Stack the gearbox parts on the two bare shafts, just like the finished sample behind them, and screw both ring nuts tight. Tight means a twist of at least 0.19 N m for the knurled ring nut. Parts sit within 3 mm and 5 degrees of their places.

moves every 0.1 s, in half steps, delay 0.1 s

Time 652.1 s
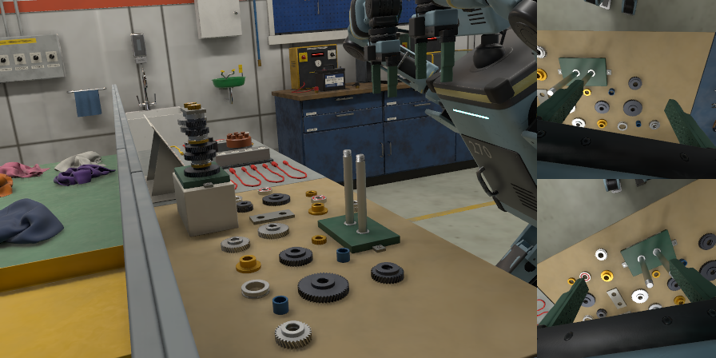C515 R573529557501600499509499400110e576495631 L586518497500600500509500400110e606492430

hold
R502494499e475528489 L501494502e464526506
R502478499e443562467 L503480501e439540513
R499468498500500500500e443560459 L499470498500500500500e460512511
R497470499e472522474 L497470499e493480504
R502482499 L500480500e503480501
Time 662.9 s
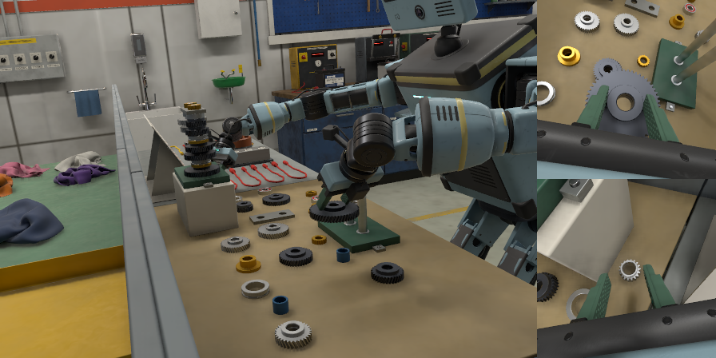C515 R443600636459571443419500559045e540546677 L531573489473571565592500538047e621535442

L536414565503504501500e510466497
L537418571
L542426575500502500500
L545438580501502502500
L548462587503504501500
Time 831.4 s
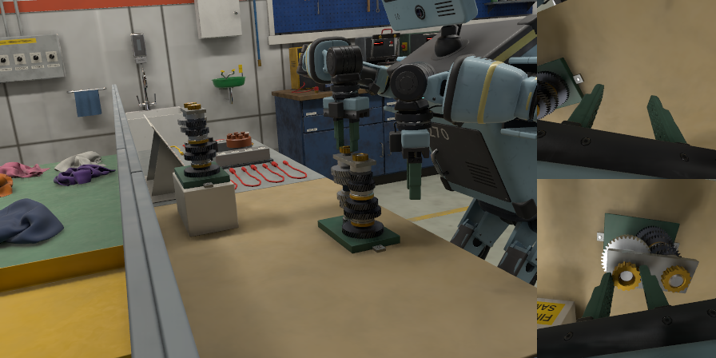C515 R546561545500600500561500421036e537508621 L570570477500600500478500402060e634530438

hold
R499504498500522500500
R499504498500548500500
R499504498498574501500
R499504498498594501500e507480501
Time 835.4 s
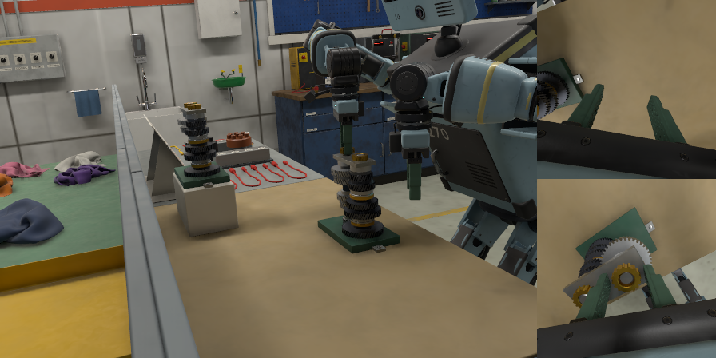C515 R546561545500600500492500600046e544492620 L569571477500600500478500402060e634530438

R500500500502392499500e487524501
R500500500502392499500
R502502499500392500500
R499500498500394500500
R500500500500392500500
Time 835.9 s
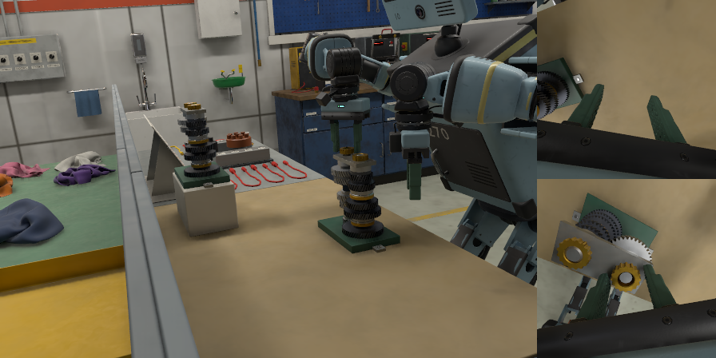C515 R546561545500600500411500545046e540500621 L569571477500600500478500402060e634529438

R502500499500392500500e491522500
R502500499500392500500
R500500500500394500500
R500502500502392499500e494520497
R500500500502394499500e498508497
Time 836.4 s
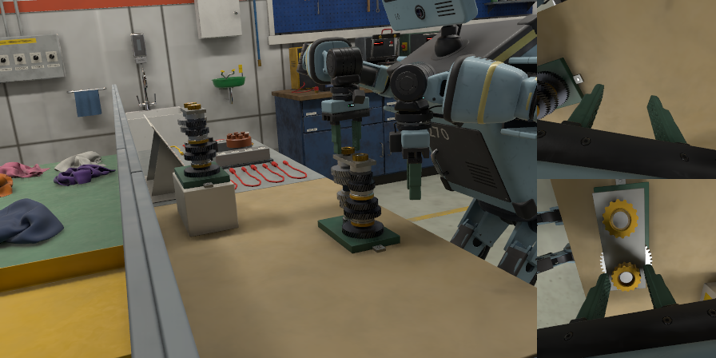C515 R546561545500600500415500448046e537507621 L570571477500600500478500402060e634530438

R502500499500394500500e499504498
R500500500500392500500
R500500500500392500500
R500500500500394500500
R500502500502394499500e497514495
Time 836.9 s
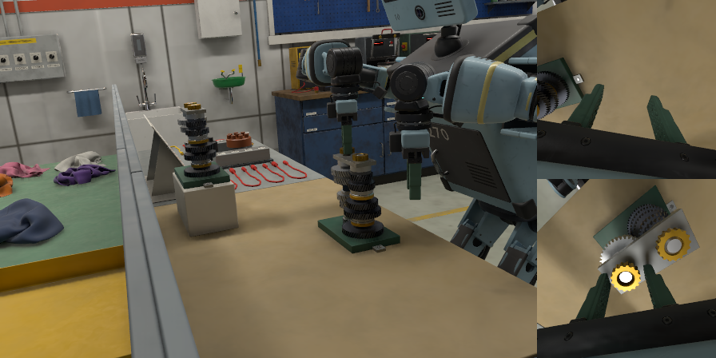C515 R546561545500600500500500400046e536511621 L569571477500600500478500402060e634530438

R500500500502392499500
R500500500501392502500
R500500500500392500500
R500500500500400500500
R500500500500438500500
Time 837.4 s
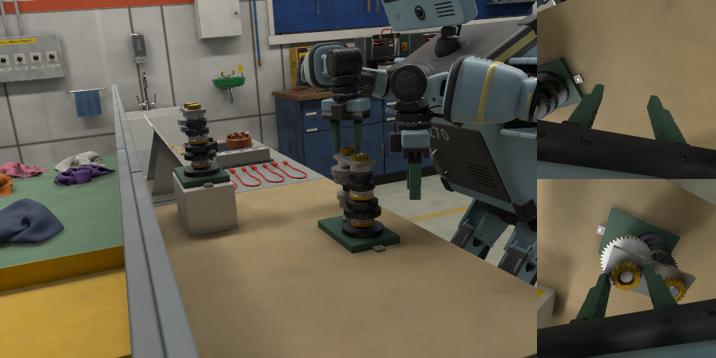C515 R546562545500600500584500446046e535516620 L569571477500600500478500402060e634530438

R500500500500478500500
hold
hold
R500500500500524500478e502488503
R500500500500550500500
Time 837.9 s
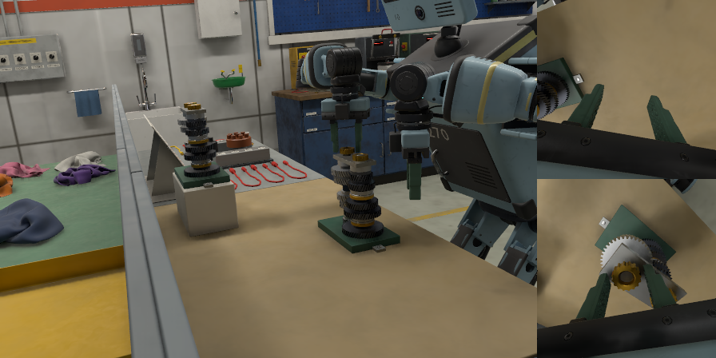C515 R546562545500600500592500461046e534517620 L569571477500600500478500402060e634530438

R500500500500574500500
R500502500500596500500
R500502500500606500500
R500502500500606500500e505480502
R500502500500608500500
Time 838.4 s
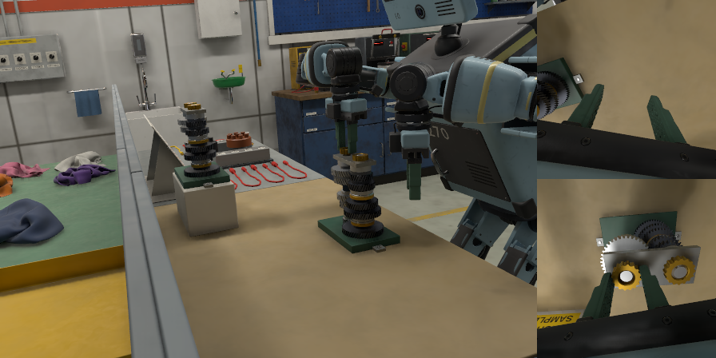C515 R546561545500600500535500406036e535513620 L569571477500600500478500402060e634529438

R500502500500608500500
R500502500498606501500
R500502500498608501500e506478503
R500504500498608501500
R499504498498608501500
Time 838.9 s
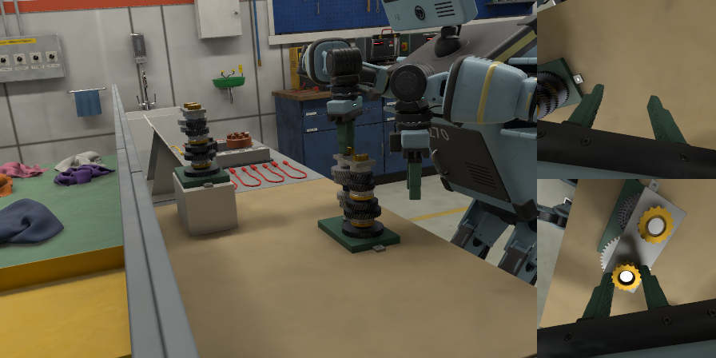C515 R546561545500600500438501421036e537508621 L570571477500600500478500402060e634530438

R499504498498606501500e509476500
R499504498498606501500
R499504498499608503500
R499504498499608503500
R499504498499606503500
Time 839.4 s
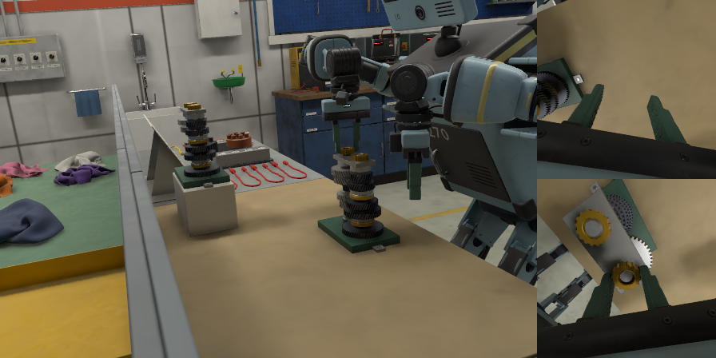C515 R547561545501600500401501511036e539502621 L570571477500600500478500402060e634530438

R497504499499608503500e513472499
R497504499499608503500
R497504499499606503500
R496504500501608502500e519468494
R496504500501608502500
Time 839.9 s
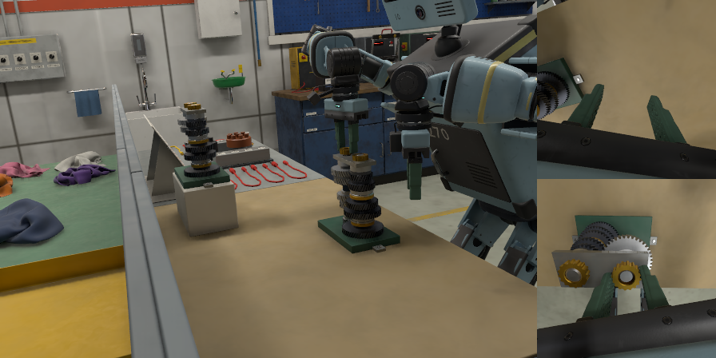C515 R547561545501600500457501590036e542495621 L570571477500600500478500402060e634530438

R496504500501608502500
R496504500501606502500
R495504503501606502500
R495504503501608502500e528466489
R495504503501608502500
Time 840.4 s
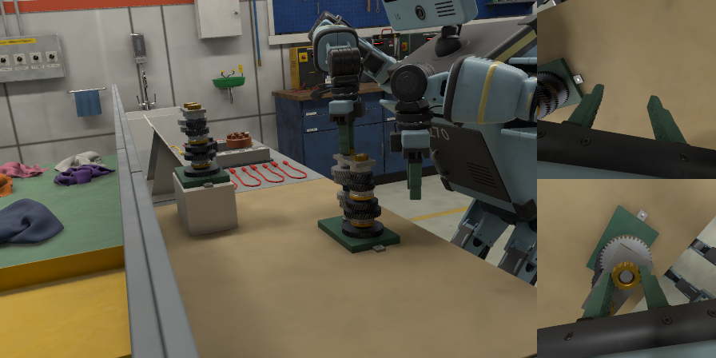C515 R547561544501600499554500584036e548487619 L570571477500600500478500402060e634530438

R495504503501600502500
R495504503503562501500
R495504503503522501500
hold
hold
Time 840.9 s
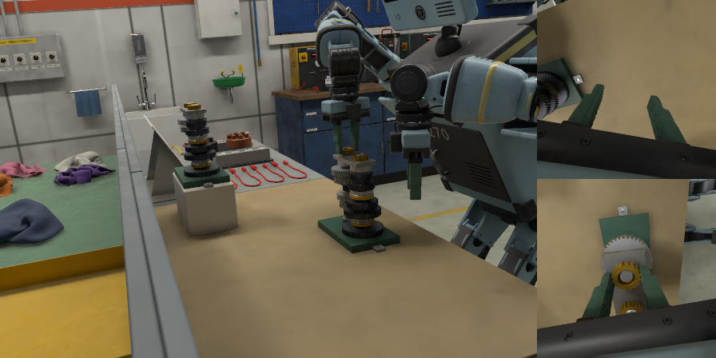C515 R547561544501600499592500540036e553481617 L570571477500600500478500402060e634530438

R496504505501476502510
R496504505501450502500e477524508
R500502500502422499500e465540510
R502500499502402499500
R500500500500394500500
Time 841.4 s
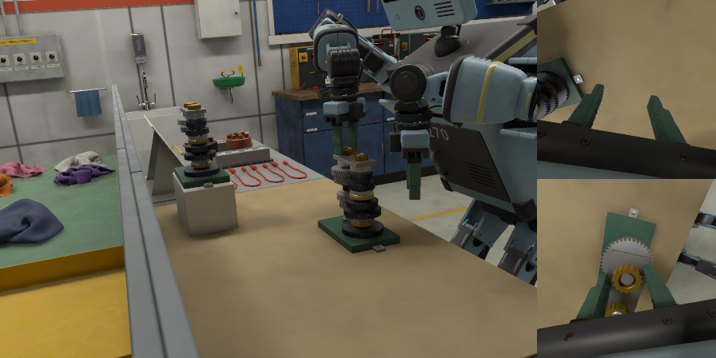C515 R546562545501600500565500576046e549486619 L569571477500600500478500402060e634530438

R500500500500392500500
R500500500500392500500
R502500499500392500500
R502500499500392500500
R500500500500392500500e488522500
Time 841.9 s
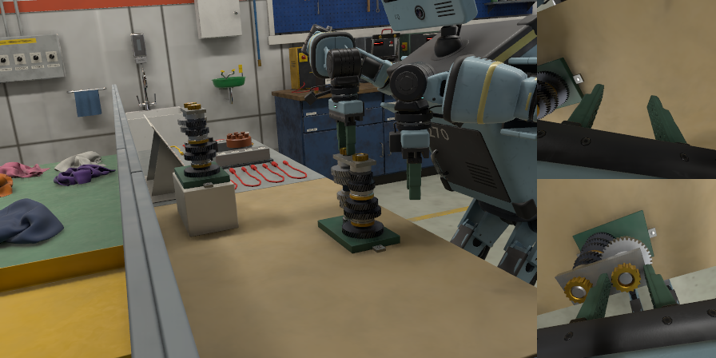C515 R546562545500600500470501595046e542495621 L569571477500600500478500402060e634530438

R500500500500392500500
R499500498501392502500
R502500499502390499500
R502500499502390499500
R500500500500392500500e492518502
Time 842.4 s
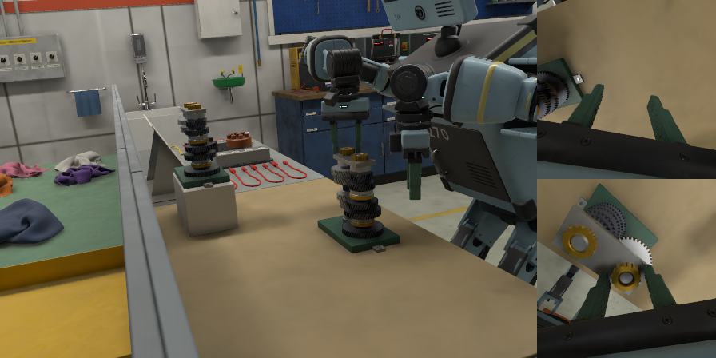C515 R546562545500600500403500523046e539502621 L569571477500600500478500402060e634530438

R500500500500394500500
R500500500500392500500
R500502500502392499500
R500500500500394500500e497508499
R500500500500396500500
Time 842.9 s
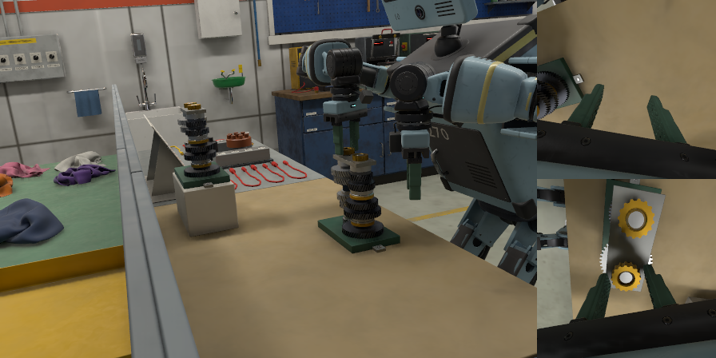C515 R546562545500600500430500429046e536509621 L569571477500600500478500402060e634530438

R500500500500396500500
R500500500502392499500e496514497
R500500500502392499500
R500500500501392502500
R500500500500392500500
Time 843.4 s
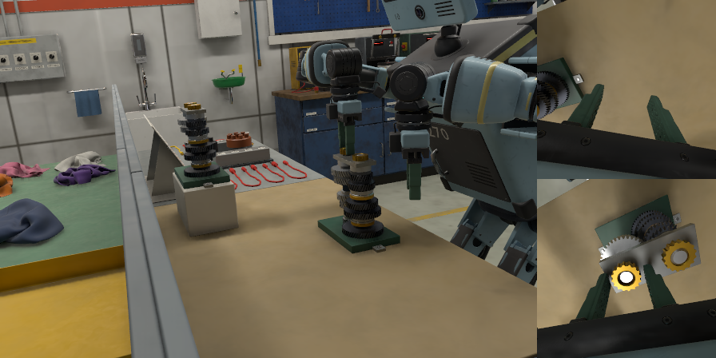C515 R546562545500600500523500403046e536512621 L569571477500600500478500402060e634530438

R500500500502392499500
R499500498500392500500e497512499
R502500499500396500500
R500500500500434500500
R500502500500476500500
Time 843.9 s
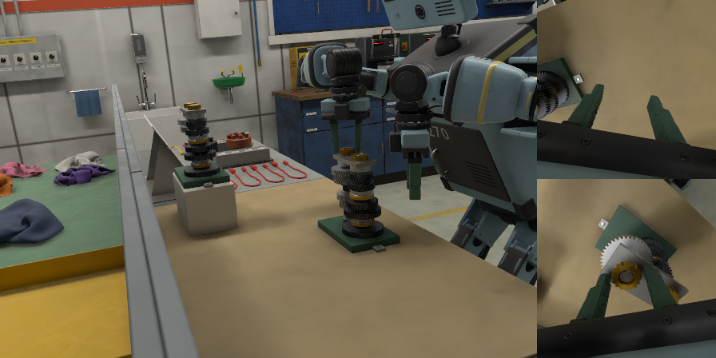C515 R546562545500600500593500464046e534516620 L569571477500600500478500402060e634529438

hold
hold
R500500500500524500478
R500500500500550500500
R500500500500576500500
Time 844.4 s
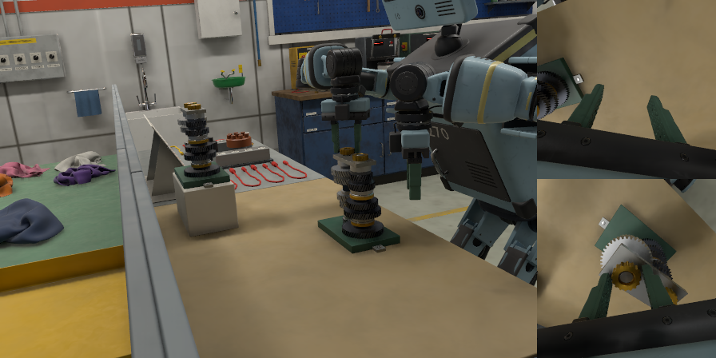C515 R546562545500600500590500457037e534517620 L569571477500600500478500402060e634529438

R500500500500596500500e504482500
R500500500500606500500
R500500500500608500500
R500500500500610500500
R500500500500610500500e506478499
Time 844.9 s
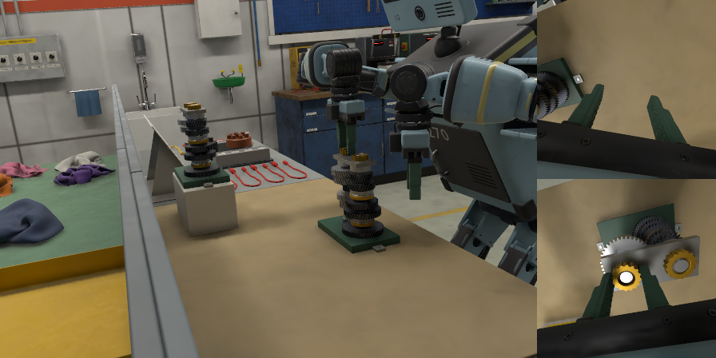C515 R546562545500600500519500402036e535513620 L569571477500600500478500402060e634530438

R500500500498608501500
R500500500498608501500
R500500500498608501500
R499500498498608501500e509474500
R499502498498608501500
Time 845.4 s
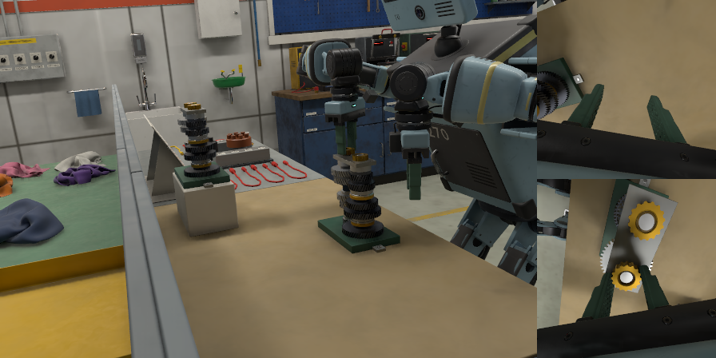C515 R546562545500600500426501433036e537508621 L569571477500600500478500402060e634530438

R499502498498608501500
R499502498499608503500
R499502498499608503500e512472500
R499502498499608503500
R497502499499608503500
